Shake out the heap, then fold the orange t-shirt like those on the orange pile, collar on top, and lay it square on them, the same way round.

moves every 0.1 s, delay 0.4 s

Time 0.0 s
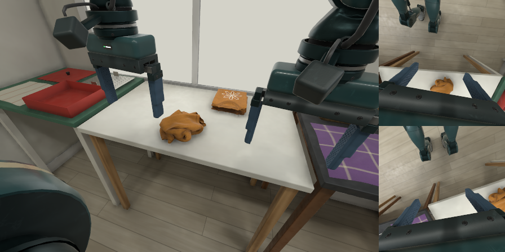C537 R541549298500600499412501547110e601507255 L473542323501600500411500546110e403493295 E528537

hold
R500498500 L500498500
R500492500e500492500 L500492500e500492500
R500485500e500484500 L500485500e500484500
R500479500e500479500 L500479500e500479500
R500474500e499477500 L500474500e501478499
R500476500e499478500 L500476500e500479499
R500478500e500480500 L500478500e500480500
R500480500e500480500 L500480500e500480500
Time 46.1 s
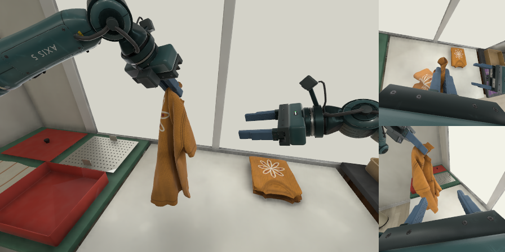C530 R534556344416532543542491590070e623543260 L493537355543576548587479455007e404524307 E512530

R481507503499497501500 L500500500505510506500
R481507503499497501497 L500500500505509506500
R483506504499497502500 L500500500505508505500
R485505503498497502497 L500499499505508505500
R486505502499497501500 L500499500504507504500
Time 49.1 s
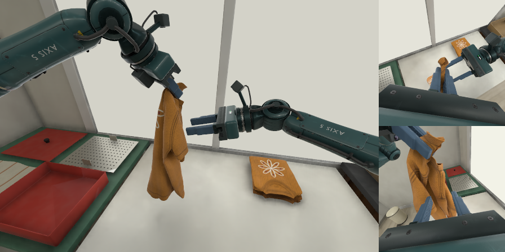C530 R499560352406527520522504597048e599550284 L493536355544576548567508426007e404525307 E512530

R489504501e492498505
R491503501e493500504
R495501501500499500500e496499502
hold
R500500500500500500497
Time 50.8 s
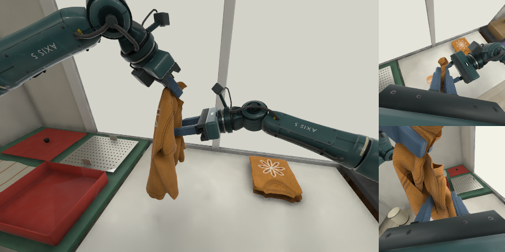C530 R490562353406528518521506598045e593549288 L493536355544576548567508426007e404525307 E512530

R500500500500500500490
R500500500500500500490
R500500500500500500490
R500500500500500500490
R500500500500500500490
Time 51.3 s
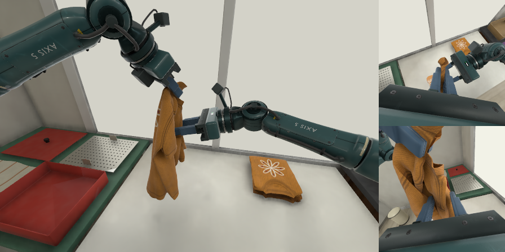C530 R490562353406528518521506598035e593549288 L493536355544576548567508426007e404525307 E512530

R500500500500500500490
R500500500500500500493
R500500500500500500495
hold
hold
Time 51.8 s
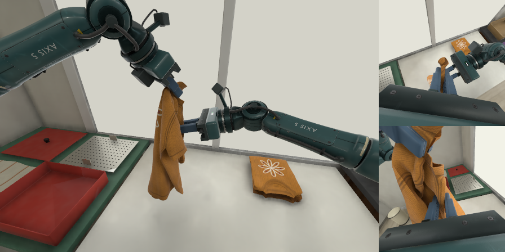C530 R490562353406528518521506598011e593549288 L493536355544576548567508426007e404525307 E512530

hold
hold
hold
hold
hold
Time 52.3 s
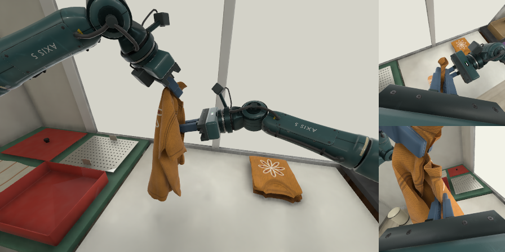C530 R490562353406528518521506598006e593549288 L493536355544576548567508426007e404525307 E512530

hold
hold
hold
hold
hold
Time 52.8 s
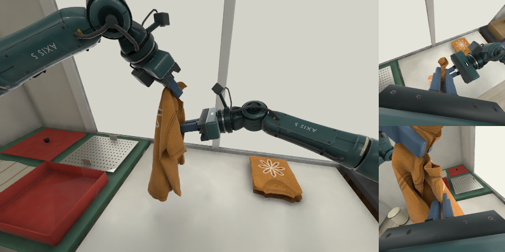C530 R490562353406528518521506598006e593549288 L493536355544576548567508426007e404525307 E512530

hold
hold
hold
hold
hold
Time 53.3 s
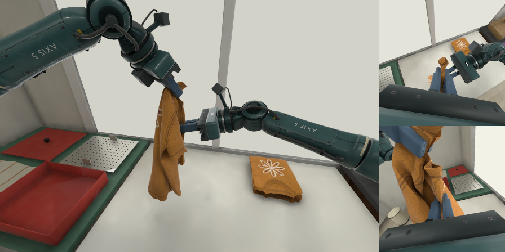C530 R490562353406528518521506598006e593549288 L493536355544576548567508426007e404525307 E512530

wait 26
R505497499500501498500 L499498500
R510493498501501495500 L499497500500499500500
R514491497501501493500 L499495500
R516490497501502492500 L498495500499499499500
R517489497501503491500 L497495500499499499500
R517488497502502490500 L497494501499498499500
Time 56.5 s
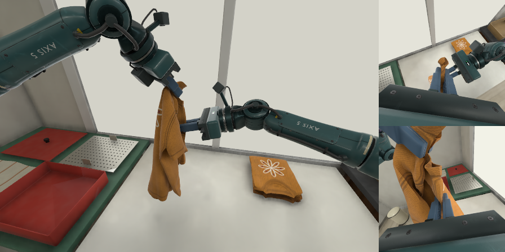C530 R492561353407531519522504597006e595546287 L493535355544576548567508426007e404524307 E512530

R517488496502502490500 L498493501
R517487497502503490500 L498493500499499500500
R516486497502503490500 L497493500499499499500e499494498
R516484496502503490500 L497493501499498499500
R516483496502503489500 L496493501
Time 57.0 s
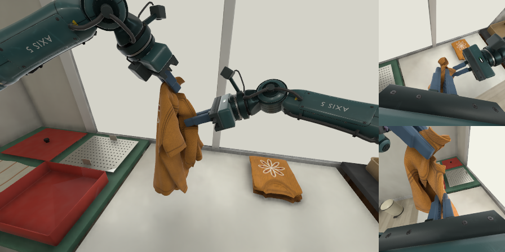C530 R501555351414545524526498596006e600532283 L492532355544576548569506428007e404523306 E512530

R517482497502503489500 L497493500499498499500
R518480496503503488500 L496493501
R518479496503503488500 L496493501
R517479496503504488500 L496493501500499500500
R517480497503504489500 L496493501499498500500
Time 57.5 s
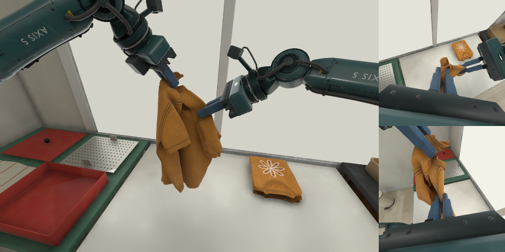C530 R510546349426560531531489595006e601517277 L490529355544576548571503430008e404522306 E512530

R517481497503503489500 L495494501499498500500
R516481497503503490490 L495494501500498500500
R515484497503503491500 L494495501500498500495
R514487498502503492500 L494495501500498501495
R511493500
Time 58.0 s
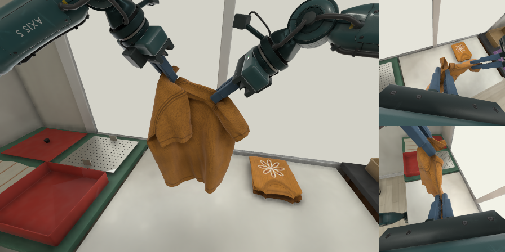C530 R518535347442572539533476592005e600505271 L490526356544576547572501431009e404521306 E512530

R508498501500502497500 L493500503500499502500
hold
hold
L492500503
hold
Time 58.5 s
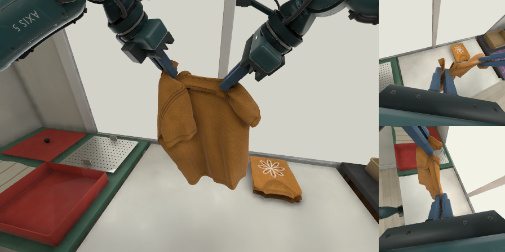C530 R521529346450575543533470590005e598500268 L490524355546575547573499431008e404520306 E512530

hold
hold
hold
hold
hold
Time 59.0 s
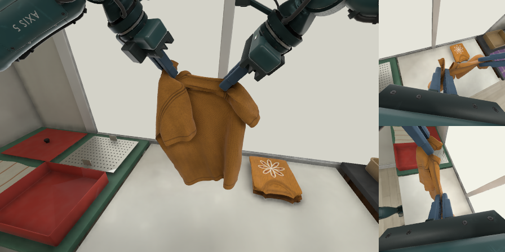C530 R521529346451575543533470590005e598500268 L490524355546575547573499431008e404520306 E512530

hold
hold
hold
hold
hold
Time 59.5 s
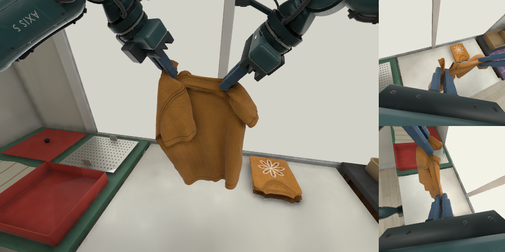C530 R521529346451575543533470590005e598500268 L490524355546575547573499431008e404520306 E512530

hold
hold
hold
hold
hold
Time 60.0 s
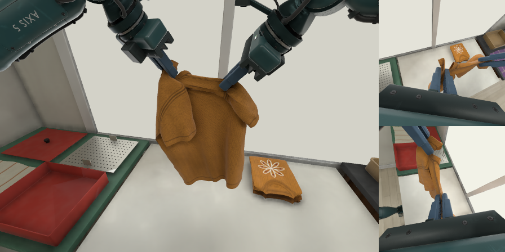C530 R521529346451575543533470590005e598500268 L490524355546575547573499431008e404520306 E512530

hold
hold
hold
hold
hold
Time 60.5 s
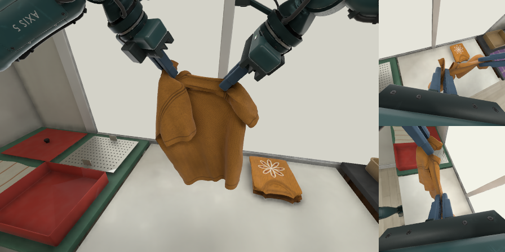C530 R521529346451575543533470590005e598500268 L490524355546575547573499431008e404520306 E512530

hold
hold
hold
hold
hold
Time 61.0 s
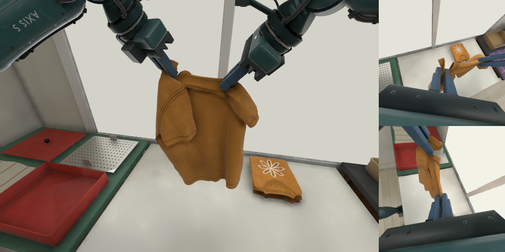C530 R521529346451575543533470590005e598500268 L490524355546575547573499431008e404520306 E512530

hold
R503498501499501495500 L493502502
R498495502498502493500 L494504502
R493492503498503491500 L495505502
R491491503498502490500 L497505501
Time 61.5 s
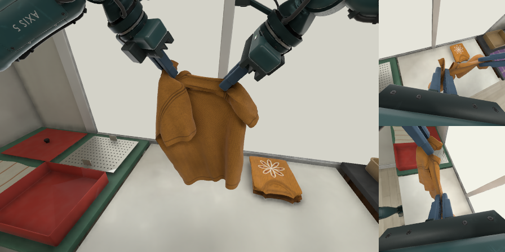C530 R521529346451575543533470590005e598500268 L490524355546575547573499431008e404520306 E512530

R490491503498502491500 L499505501
R491493502498502493500 L500505501
R494496501
hold
hold
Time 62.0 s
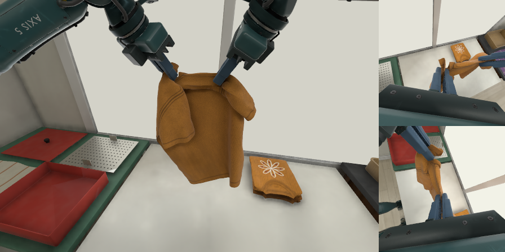C530 R517525348463583542531469590005e587494270 L490526356544576548573500432006e404521306 E512530

hold
hold
hold
L500500500500500500540
L500500500500500500540
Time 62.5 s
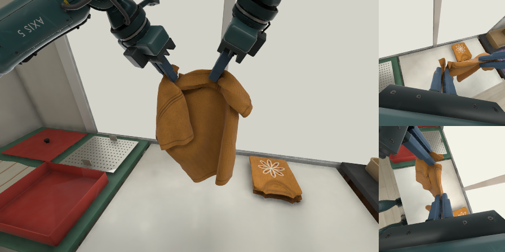C530 R515524348466585541531469590005e584493271 L490526356544576548574500432006e405521306 E512530

L500500500500500500540
L500500499500500500537
hold
L500500500
hold
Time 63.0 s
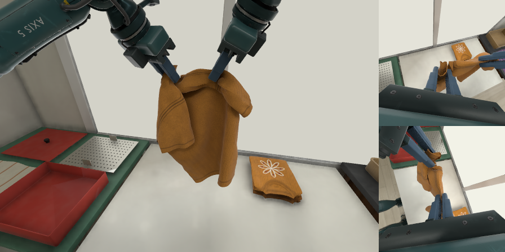C530 R515524348466585541531469590005e584493271 L490526356544576548574500432028e405521306 E512530

hold
hold
hold
hold
hold
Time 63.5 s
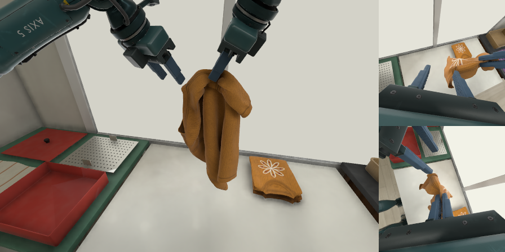C530 R515524348466585541531469590005e584493271 L490526356544576548574500432056e404521306 E512530

hold
hold
hold
hold
L493497497500503500500
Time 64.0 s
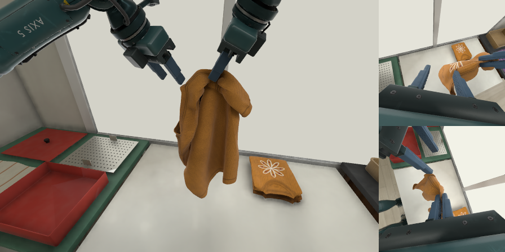C530 R515524348466585541531469590005e584493271 L490526356544576548574500432056e404521306 E512530

L485494494499506499500
L478492493499508498500
L476491493499509498500
L477491492500509498500
L479492493500510498500
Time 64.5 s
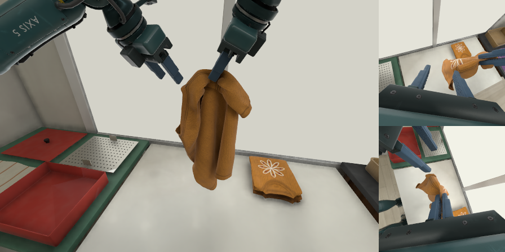C530 R515524348466585541531469590005e583493271 L487525354546576545570500429056e402522304 E512530

L484494494499510498500
L489496496499510498500
L495500499500510497500
L499504500501510496500
L500509501501510496500
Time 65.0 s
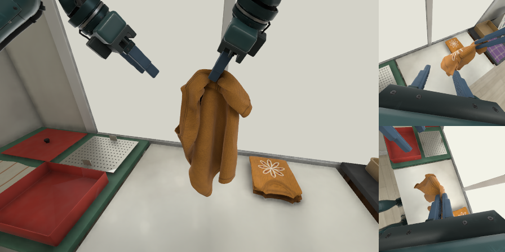C530 R515524348466585541531469590005e584493271 L475521351557574536557496418056e394526299 E512530

L500512501501511495500
L500515501501511495500
L500519502501511495500
L501522502502511494500
L501524502502511493500
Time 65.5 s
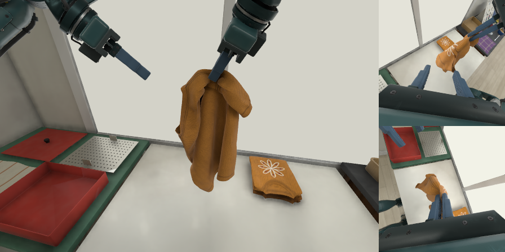C530 R515524348466585541531469590005e584493271 L474524350568569524539494408056e391531298 E512530

L501525502502511493500e493514494
L500527502503510493500
L500528502503509492500
L501528502503509492500
L501528502503509492500
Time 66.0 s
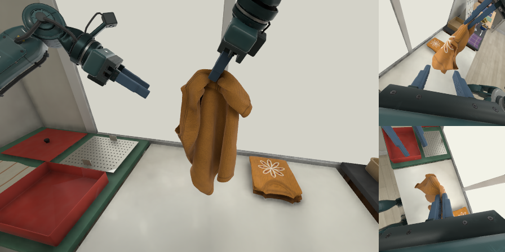C530 R515524348466585541531469590005e584493271 L474536352579560511518494402056e388540296 E512530

L501528502503509492500
L500527502504508492500
L500525502504507493500
L500523502503506493500
L501522502503506493500
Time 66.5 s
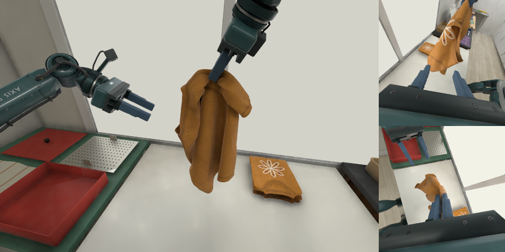C530 R515524348466585541531469590005e584493271 L475552353588547500500499400056e386549294 E512530

L501519502503505494500
L501515501503504495500
L500509500
L500503500500501499500
hold
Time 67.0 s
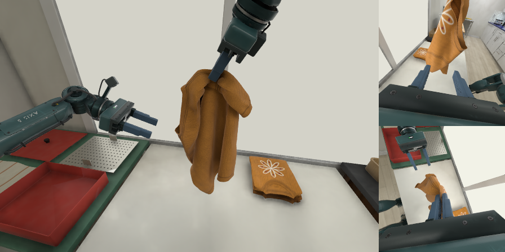C530 R515524348466585541531469590005e584493271 L475564354593536492489506401056e387556294 E512530

L500500500
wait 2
R500499500499504501500e497495497 L501500500
R500499499497508502500 L501501499501499499500
R500499497496510502500 L502502499
R500499496496511502500 L502502499501499498500
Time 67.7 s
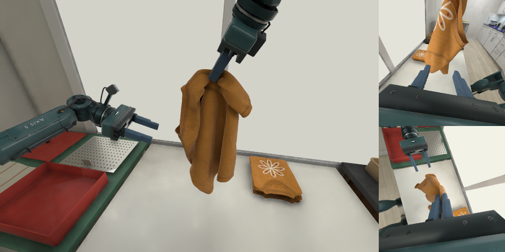C530 R515524348466585541531469590005e584493271 L475567354594533490487507401056e387558294 E512530

R500499497496513503500 L503502499501499498500
R500499497496514503500 L502502499501498498500
R500499496496515503500 L502502499501498498500
R500499496495516504500 L502502499501498498500
R500499496495516504500 L503502499501498498500
